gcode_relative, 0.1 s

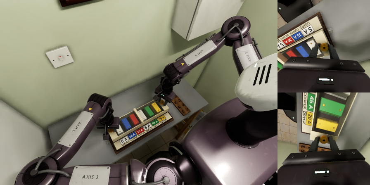R 406 -82 951, 0 0 -100, 94 34 0, 36. L 403 273 952, 0 0 -100, 50 87 0, 36. Base. Camera 83 298 1734, 48 -30 -82, -51 -86 2

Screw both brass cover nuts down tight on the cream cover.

T1 G91 G1 X0.1 Y0.0 Z-0.7 A0.0 B-0.1 C11.8 S35.7
T2 G91 G1 X0.7 Y-0.3 Z0.0 A0.0 B0.1 C11.7 S36.4
